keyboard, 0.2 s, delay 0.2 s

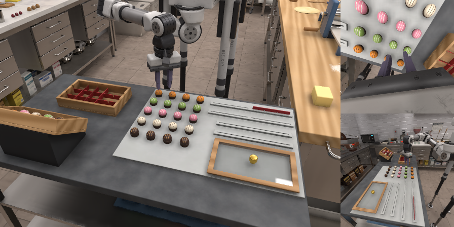R -24 501 871, -1 100 1, -94 -1 -33, 32. Base. Camera 603, 0 59 81, 100 0 0

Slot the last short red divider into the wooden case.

> d56 s7 q7
